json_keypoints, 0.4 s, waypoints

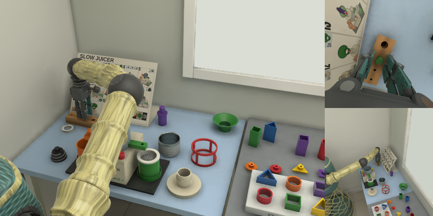R 867 199 63, -1 0 -100, -100 1 1, 33. Base. Camera -293 -594 926, 80 28 -53, 32 -95 -1
{"arm": {"points": [867.9, 199.6, 183.5, 893.0, 199.0, 63.2, 840.3, 199.3, 63.7]}, "base": [0.0, 0.0, 0.000]}

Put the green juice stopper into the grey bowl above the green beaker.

{"arm": {"points": [866.4, 199.5, 176.0, 892.3, 199.0, 55.9, 839.6, 199.3, 56.1]}}
